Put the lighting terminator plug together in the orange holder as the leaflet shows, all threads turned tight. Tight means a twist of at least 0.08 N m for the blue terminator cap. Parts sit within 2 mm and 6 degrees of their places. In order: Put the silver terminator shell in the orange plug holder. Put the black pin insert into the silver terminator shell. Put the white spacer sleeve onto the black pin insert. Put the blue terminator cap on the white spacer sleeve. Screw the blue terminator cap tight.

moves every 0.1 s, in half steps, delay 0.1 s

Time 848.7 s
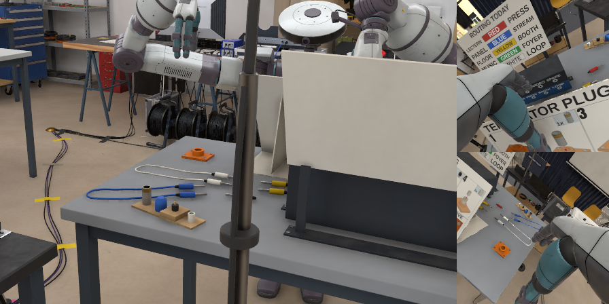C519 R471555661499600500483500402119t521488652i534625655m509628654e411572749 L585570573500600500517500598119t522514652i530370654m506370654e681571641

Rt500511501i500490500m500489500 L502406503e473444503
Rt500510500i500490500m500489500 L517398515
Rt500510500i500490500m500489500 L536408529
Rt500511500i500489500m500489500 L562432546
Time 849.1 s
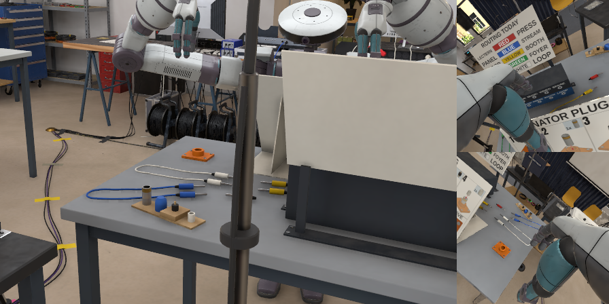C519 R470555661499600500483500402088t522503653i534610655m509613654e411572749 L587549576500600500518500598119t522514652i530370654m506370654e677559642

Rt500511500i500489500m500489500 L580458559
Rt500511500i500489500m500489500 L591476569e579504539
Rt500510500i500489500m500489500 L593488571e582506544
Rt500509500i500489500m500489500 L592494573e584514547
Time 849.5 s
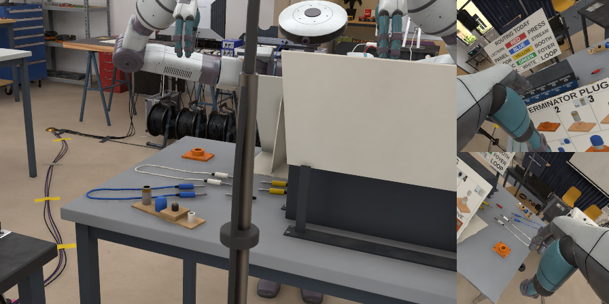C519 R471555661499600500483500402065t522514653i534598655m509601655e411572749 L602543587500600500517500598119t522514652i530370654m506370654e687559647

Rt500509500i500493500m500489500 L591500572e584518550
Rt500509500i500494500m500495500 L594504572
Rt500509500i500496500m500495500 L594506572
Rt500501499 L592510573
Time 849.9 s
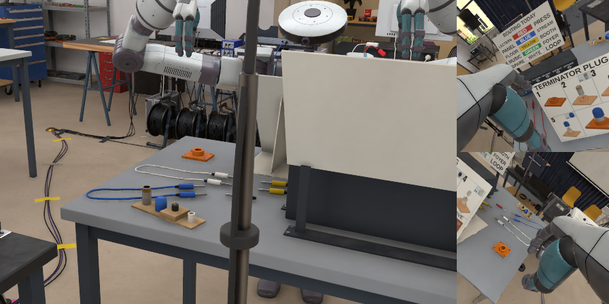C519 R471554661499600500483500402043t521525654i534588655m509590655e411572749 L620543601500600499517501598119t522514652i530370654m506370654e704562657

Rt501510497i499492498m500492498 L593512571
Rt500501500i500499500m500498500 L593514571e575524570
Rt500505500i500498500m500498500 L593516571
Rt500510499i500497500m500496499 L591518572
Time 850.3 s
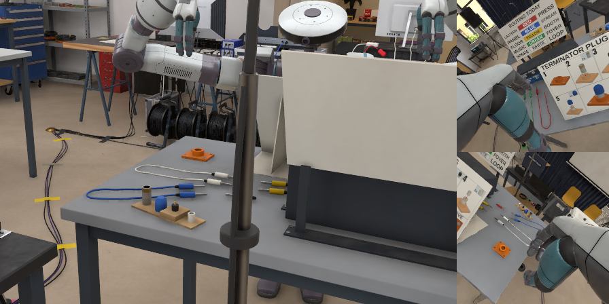C519 R471555661499600500483500402033t522531653i533584654m509585654e411572749 L640546617500600499518501598119t522514652i530370654m506370654e723569674

Rt500499500i500502500m500502500 L591520572
L591522569
Rt499493501 L591524569
L590528570
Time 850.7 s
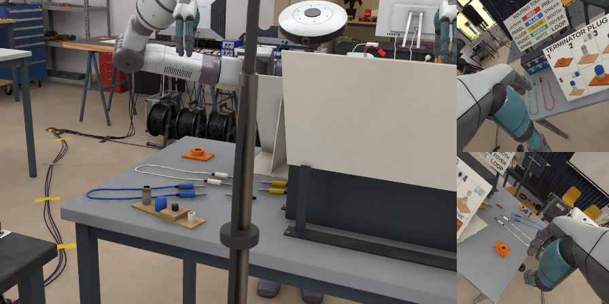C519 R471555661499600500483500402033t522532652i533585654m509586654e411572749 L656549630500600500518500598119t522514652i530370654m506370654e733575686

L586530568
L571532556500500500500
L551532541
L528522520
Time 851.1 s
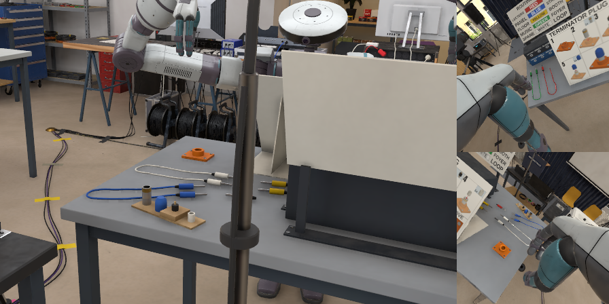C519 R471554661499600500483500402036t521530653i534586654m509586654e411572749 L672555642500600499518501598119t522514652i530370654m506370654e744582706

hold
L499500498
hold
hold
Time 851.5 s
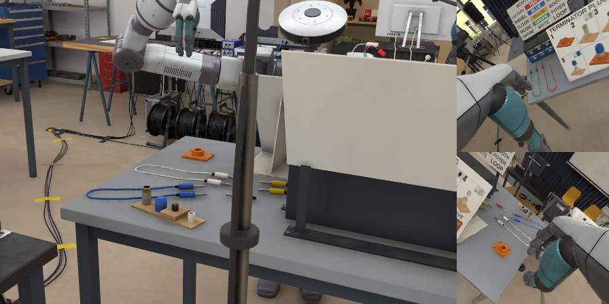C519 R471555661499600500483500402036t521530653i534586654m509586654e411572749 L674557644500600500518500598119t522514652i530370654m506370654e746584712

hold
B501497501
B502494502
B504490502
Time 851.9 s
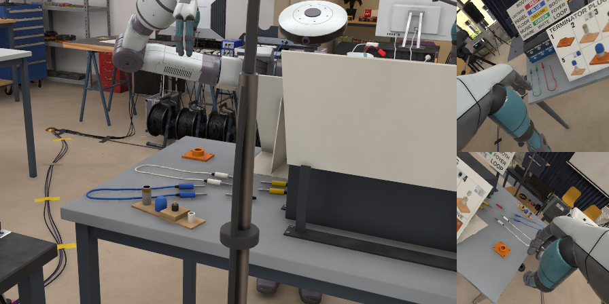C519 R470554661499600500483500401036t521530653i534586654m509586654e410572748 L674557644500600500517500598119t522514652i530370654m506370654e745584712

B505486503
B506483504
B506480505
B507477506
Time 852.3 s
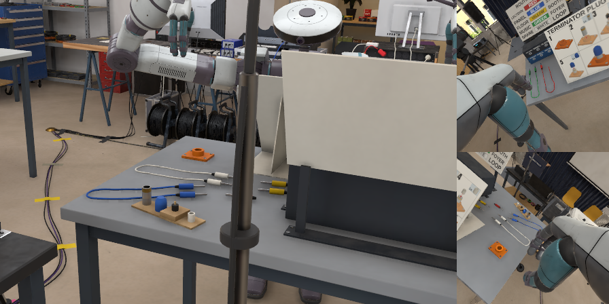C519 R465554658499600500484500401036t521530653i534586654m509586654e404572745 L668557644500600500516500599119t522514652i530370654m506370654e739584713

B509474506
B510471507
B511469507
B511466509
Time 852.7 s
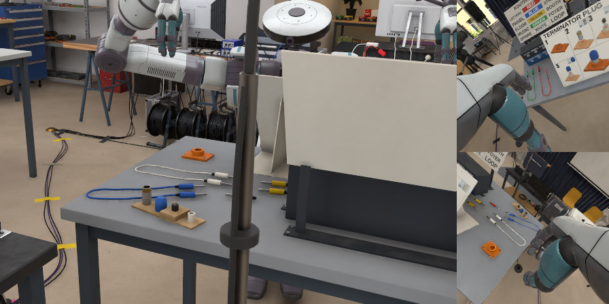C519 R457554655499600500485500401036t521530653i534586654m509586654e396572742 L660557644500600500515500599119t522514652i530370654m506370654e732584713

B512464509
B513462509
B514461509
B514460510
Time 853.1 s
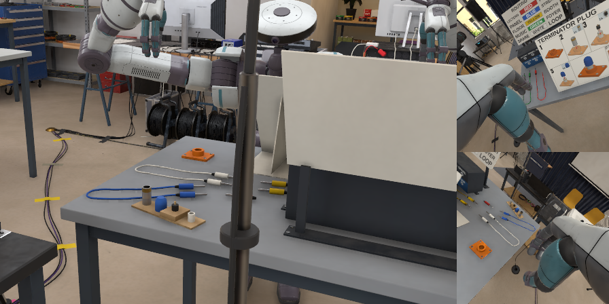C519 R443554649499600500488500401036t521530653i534586654m509586654e379572733 L647557643500600500512500599119t522514652i530370654m506370654e715584715

B514459511
B514458511
B515457510
B515457510
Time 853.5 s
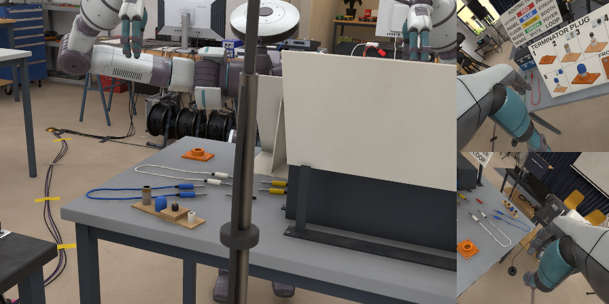C519 R430554642499600500491500400036t521530653i534586654m509586654e363572724 L634557642500600500509500600119t522514652i530370654m506370654e700584716

B515457510
B514458511
B514459510
B514460510
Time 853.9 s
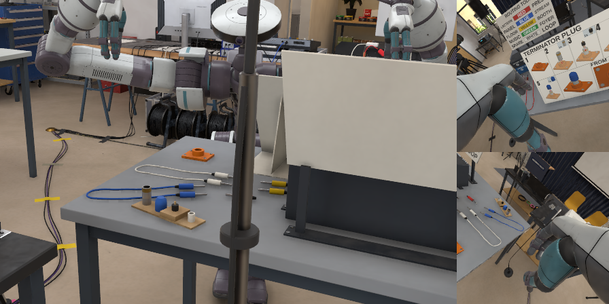C519 R418555635499600500494500400036t521530653i534586654m509586654e351572717 L622557641500600500507500600119t522514652i530370654m506370654e688584716

B514461509
B513462510
B512464509
B511466508
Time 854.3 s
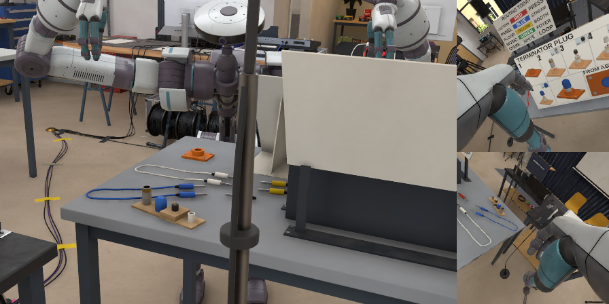C519 R406555628499600500496500400036t521530653i534586654m509586654e337572708 L609557639500600500504500600119t522514652i530370654m506370654e673584716

B510469507
B510471507
B509474507
B508477506
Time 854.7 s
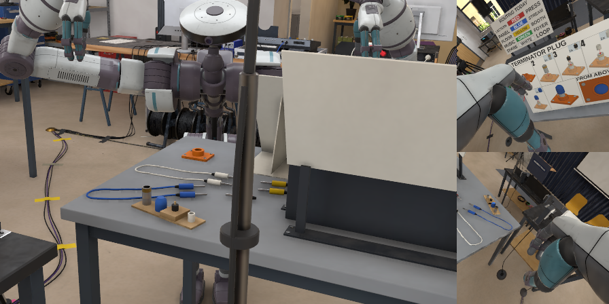C519 R396554623499600500498500400036t521530653i534586654m509586654e325572701 L600557638500600500502500600119t522514652i530370654m506370654e661584716

B507480505
B506483504
B504487503
B503490502
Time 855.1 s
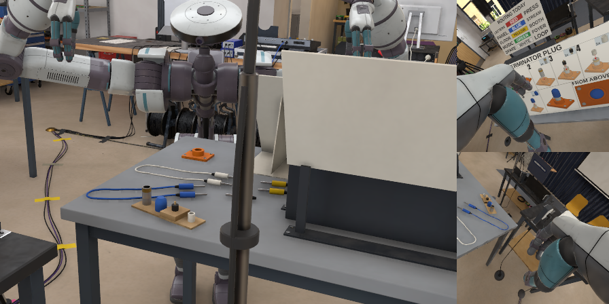C519 R391555619499600500500500400036t521530653i534586654m509586654e318572696 L594557637500600500500500600119t522514652i530370654m506370654e654584716

B502494502
hold
hold
hold
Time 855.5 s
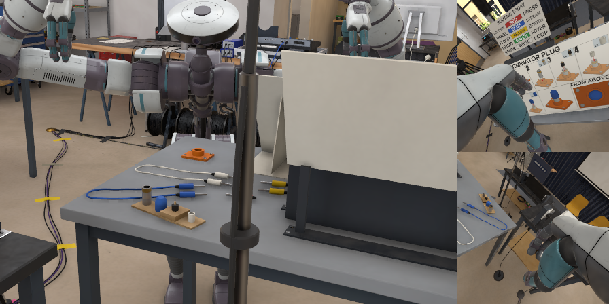C519 R389555618499600500500500400036t521530653i534586654m509586654e315572694 L592557637500600500500500600119t522514652i530370654m506370654e651584716

hold
hold
hold
hold
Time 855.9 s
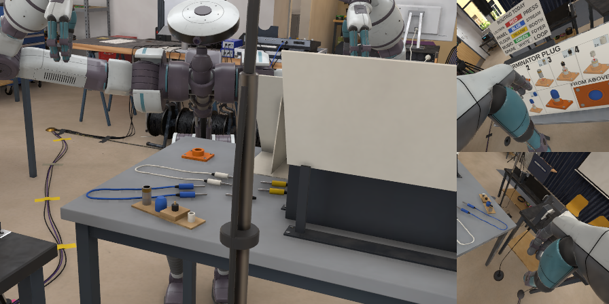C519 R389555618499600500500500400036t521530653i534586654m509586654e315572694 L592557637500600500500500600119t522514652i530370654m506370654e651584716

hold
R512506485
R523514470
R539524450
R549530436500502500500
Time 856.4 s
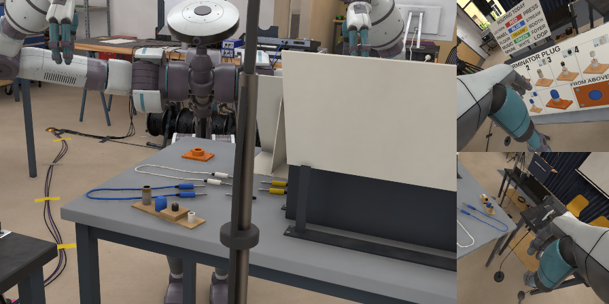C519 R392556614499600500500500400036t521530653i534586654m509586654e316572691 L592557637500600500500500600119t522514652i530370654m506370654e651584716

R560536424500506500500
R564538419500508500500e536486431
R567540417500510500500e537488430
R566540415497512499500e543488428
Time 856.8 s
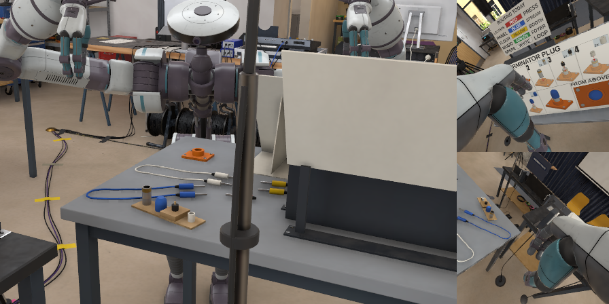C519 R406564597499600501495501400036t521530653i534586654m509586654e324569675 L592557637500600500500500600119t522514652i530370654m506370654e651584716

R566542415497512499500e545494427
R564544416497510499500e549494429
R566544415498510501500
R566544415497510499500
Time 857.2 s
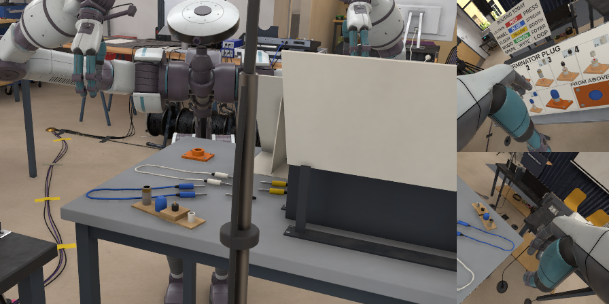C519 R417571582500600501489501401036t521530653i534586654m509586654e331568664 L592557637500600500500500600119t522514652i530370654m506370654e651584716

R567544417497510499500
R564546419497510499500
R564548419498512501500
R563548417497512499500
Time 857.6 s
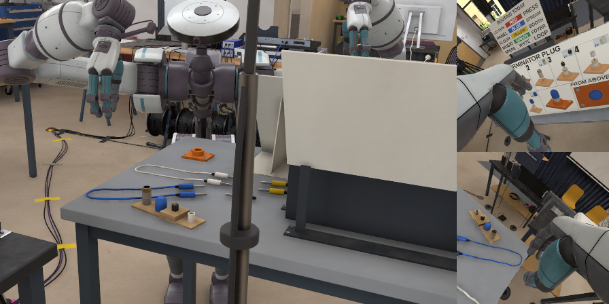C519 R430580566500600501481501402036t521530653i534586654m509586654e343569650 L592557637500600500500500600119t522514652i530370654m506370654e651584716

R564550416497510499500e566502440
R563552417497510499500
R559554422498510501500
R557556426497512499500
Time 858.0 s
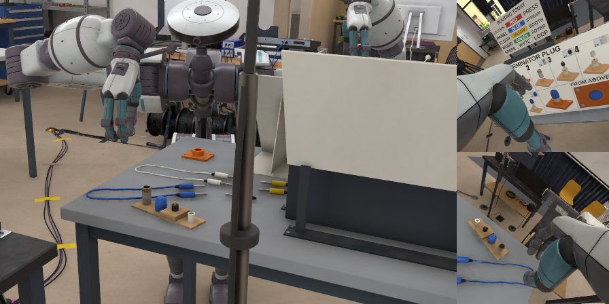C519 R444591548500600501473501404036t521530653i534586654m509586654e360570635 L592557637500600500500500600119t522514652i530370654m506370654e651584716

R549556436497512499500
R539552450497510499500
R524546467497508499500
R514536481497506499500
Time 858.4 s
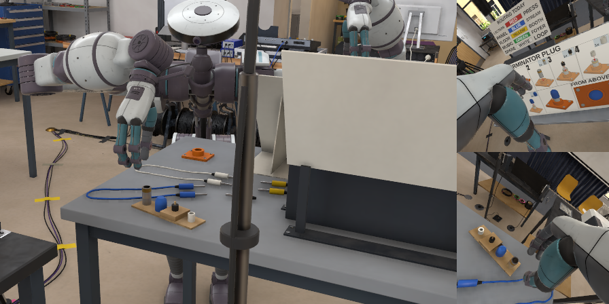C519 R452601538500600501467501406036t521530653i534586654m509586654e368573629 L592557637500600500500500600119t522514652i530370654m506370654e651584716

R504520492
hold
R500502500
hold
hold
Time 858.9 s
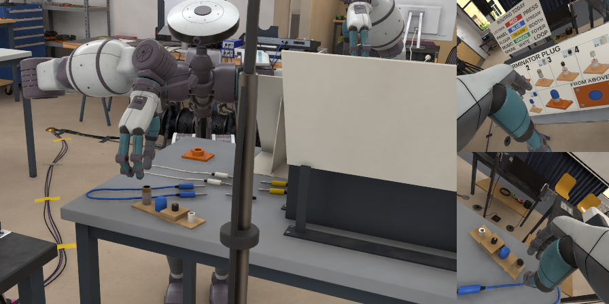C519 R454605536500600500465500406036t521530653i534586654m509586654e370575627 L592557637500600500500500600119t522514652i530370654m506370654e651584716

R511518491t500503500i500497500m500497500
R521536484t500502500i500499500m500499500
R521552484t501510498i500496499m500496499
R512548489t500501500i500498500m500499500
